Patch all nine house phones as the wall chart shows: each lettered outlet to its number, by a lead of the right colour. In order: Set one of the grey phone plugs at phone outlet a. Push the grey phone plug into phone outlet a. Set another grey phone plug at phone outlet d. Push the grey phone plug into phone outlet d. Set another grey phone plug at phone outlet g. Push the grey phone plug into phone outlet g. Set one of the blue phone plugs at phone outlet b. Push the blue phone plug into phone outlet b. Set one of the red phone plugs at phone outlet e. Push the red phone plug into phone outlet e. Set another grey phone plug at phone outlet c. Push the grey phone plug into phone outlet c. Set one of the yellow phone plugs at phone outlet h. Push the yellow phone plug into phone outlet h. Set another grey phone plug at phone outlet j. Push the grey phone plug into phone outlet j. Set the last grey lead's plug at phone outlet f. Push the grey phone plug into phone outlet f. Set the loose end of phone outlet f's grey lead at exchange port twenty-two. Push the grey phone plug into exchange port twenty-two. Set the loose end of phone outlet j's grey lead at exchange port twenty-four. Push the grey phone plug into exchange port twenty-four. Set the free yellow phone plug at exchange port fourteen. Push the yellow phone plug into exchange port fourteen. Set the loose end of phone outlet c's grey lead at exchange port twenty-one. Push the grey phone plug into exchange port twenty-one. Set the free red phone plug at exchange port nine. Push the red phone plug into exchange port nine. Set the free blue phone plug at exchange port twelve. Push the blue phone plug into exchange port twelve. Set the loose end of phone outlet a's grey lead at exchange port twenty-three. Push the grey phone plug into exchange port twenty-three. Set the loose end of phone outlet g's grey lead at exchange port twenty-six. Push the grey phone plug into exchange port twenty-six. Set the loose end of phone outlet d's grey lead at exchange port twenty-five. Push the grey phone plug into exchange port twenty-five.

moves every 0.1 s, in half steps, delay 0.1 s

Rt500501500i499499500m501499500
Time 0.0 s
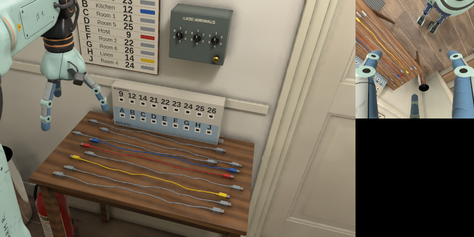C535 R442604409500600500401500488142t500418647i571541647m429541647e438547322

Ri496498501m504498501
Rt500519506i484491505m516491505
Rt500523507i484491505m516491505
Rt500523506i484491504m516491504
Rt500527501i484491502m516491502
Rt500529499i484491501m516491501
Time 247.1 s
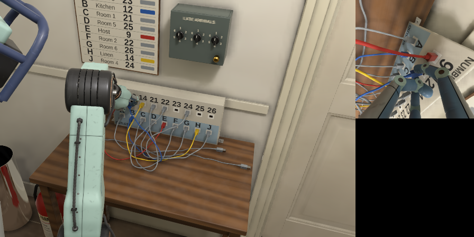C535 R460674523525574562527433569020t500526609i512499642m487509644e455592407

R514476434499510501500
R542480430496516502500
R575488438494520503500
R599494449494524503500
R611498455494528503500
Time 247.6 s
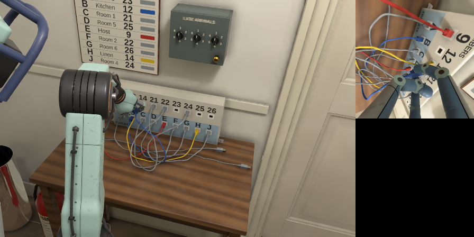C535 R471670506532576556537436567020t500526609i512499642m487509644e457586393

R614500457492530503500
R613498459493532505500
R614500460494534503500
R615500459494536503500
R615500459493536505500
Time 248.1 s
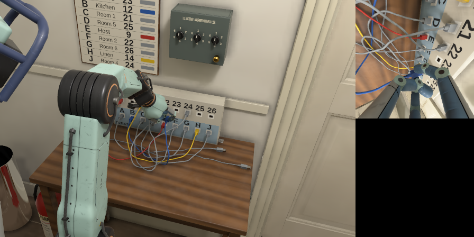C535 R502670494542581541558441556020t500526609i512499642m487509644e460585390

R614498460495534506500
R614500460496534504500
R615500459496536504500
R614502460496534504500
R614516460496534504500
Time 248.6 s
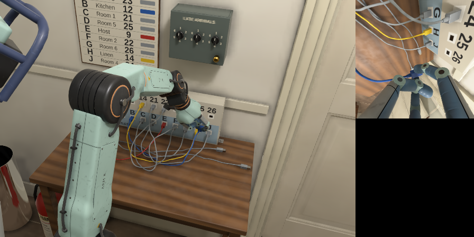C535 R534669481548585523577447536020t500526609i512499642m487509644e464587394

R606536463497532506500
R585568471497530506500
R561592480499528504500
R542598486497524503500
R529594489497520503500
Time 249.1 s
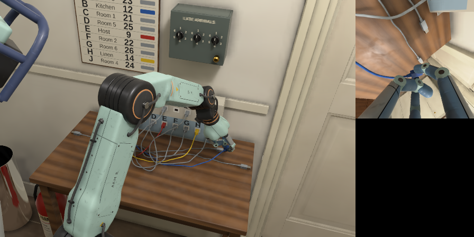C535 R557686473546588508587453514020t500526609i512499642m487509644e476594405

R524580492500514503500
R519566493501510501500
R514552494500508500500
R510540495
R504522498
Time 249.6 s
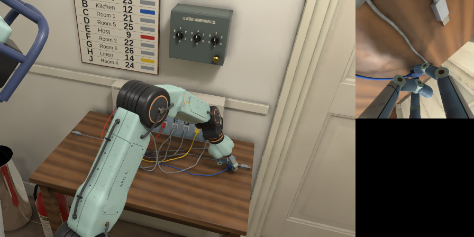C535 R562705471545589502589455504020t500526609i512499642m487509644e485603414

hold
hold
hold
hold
Rt500499499i506504499m494504499
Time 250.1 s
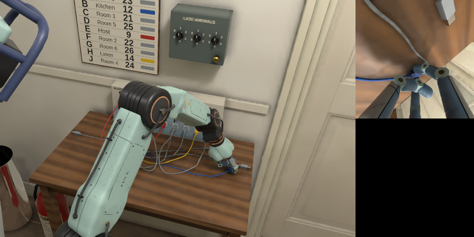C535 R563707470545589502589455504020t500526609i512499642m487509644e486604414

hold
Ri506504499m494504499
Rt500500501i506505500m491504500
Ri509509503m494502502
Rt500500502i506509505m497500503
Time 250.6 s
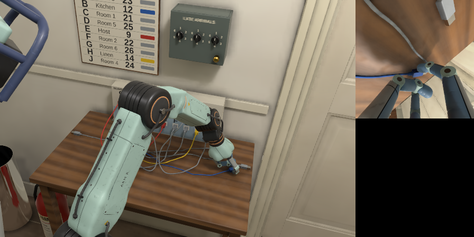C535 R563707470545589502589454504031t500525608i519505641m478514643e486604414

Rt500500503i501506504
Ri500503503
Rm501499501
Ri500501501
hold
hold
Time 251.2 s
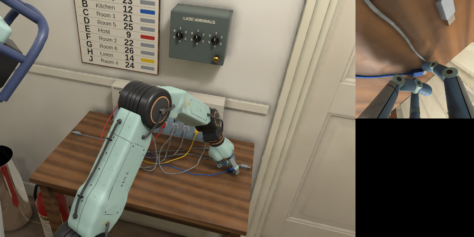C535 R563707470545589502589454504036t500525611i524513646m477513647e486604414

R500484500
R500466500
R500458500
R501464501
R501478501
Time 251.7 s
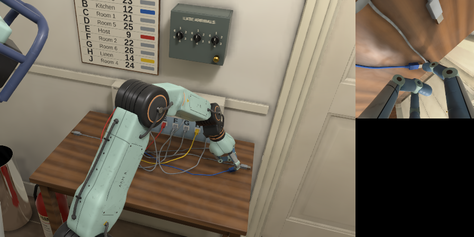C535 R562700470545589502589454504036t500525611i523513646m477513647e484602413

hold
hold
hold
R494492497
R491484498
R493488499
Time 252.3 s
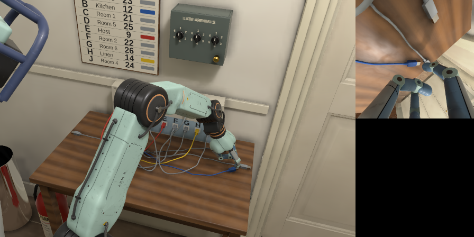C535 R562697470545589502589455504036t500525611i523513646m477513647e483600411

hold
hold
hold
R501514499500482500500
R504530496500464500500
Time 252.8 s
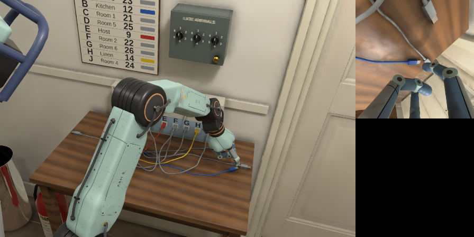C535 R561696470545589503589454506036t500525611i523513646m477513647e483599410

R504534493500458500500
R504534493501458499500
R501534496503472500500
R501532499501488501500
R500520500
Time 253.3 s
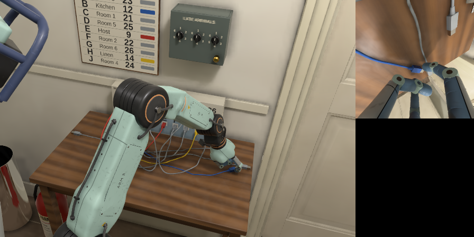C535 R562705469543589517583454533036t500525611i523513646m477513647e484599409

hold
hold
hold
Ri492496501m507496501
Ri489494497m512493496
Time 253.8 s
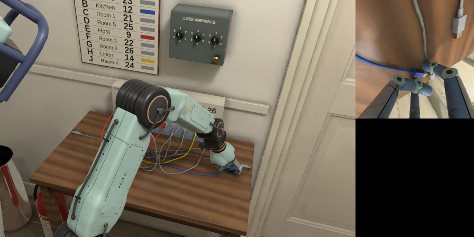C535 R562707470542589518582454534036t500525611i523513647m478513647e485600410

Ri486492494m514492494
Ri486492493m513492493
Ri487493492m513493492
Ri486494492m514494492
Ri486497493m514496493
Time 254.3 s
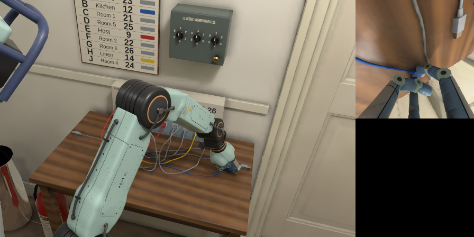C535 R562707470542589518582454534019t500525611i513504643m487504643e485600410

Rm513498493
hold
Rt500500498
hold
hold
R500472500
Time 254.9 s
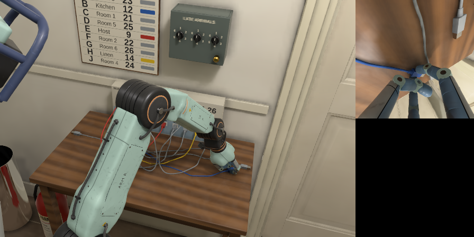C535 R562707470542589518582454534018t500525609i513503643m487503642e485600410

R500442500
R500418500500498500500
R500404500500496500500
R494392500500490500500
R480384504500484500500
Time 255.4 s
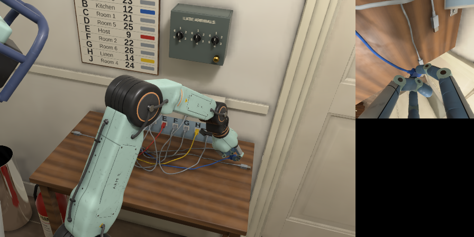C535 R562688469542589519581454536018t500525609i513503643m487503642e480595404

R447400514500480500500
R418426526500476500500
R399458538499474501500
R393482544500474503500
R388494547500474503500
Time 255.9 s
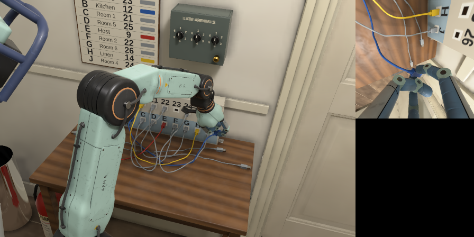C535 R542667476537589527572454552018t500525609i513503643m488503642e468587394

R385496547501472501500
R386498548501470501500
R388498550500468503500
R388500550500470503500
R386500548500470503500
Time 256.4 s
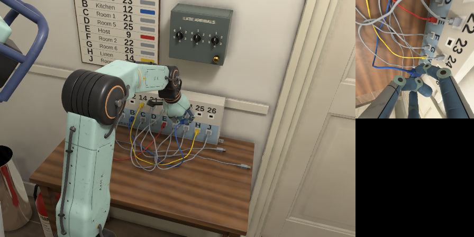C535 R512666490528589536556454569018t500525609i513503643m488503642e462585390

R388498550500470503500
R387498551500470503500
R388500550501472501500
R389500551501474501500
R392502554502476504500
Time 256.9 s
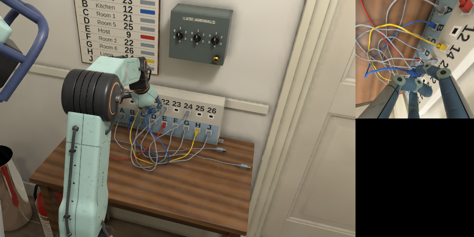C535 R481665503517589542536455582018t500525609i513503643m488503642e460586393

R401506553502480504500
R421518555500484503500
R448532555501486501500
R476538551
R496536540
